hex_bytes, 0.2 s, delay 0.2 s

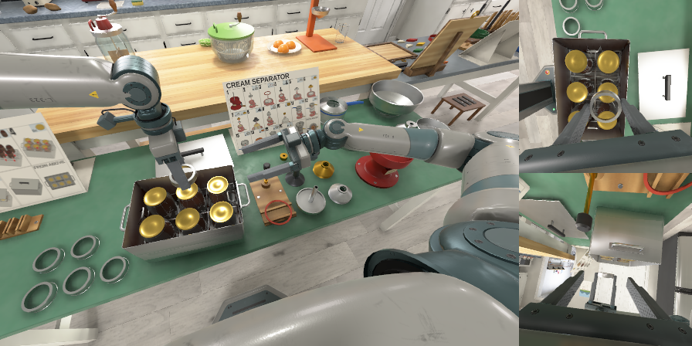R -31 441 378, -95 26 -19, 20 0 -98, 100. L -214 434 332, -1 100 0, -39 0 92, 73. Base. Camera 653, 0 79 61, 100 0 0

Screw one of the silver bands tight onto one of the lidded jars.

8037FE7FC8008008003807A27F391B80080080082C800800800
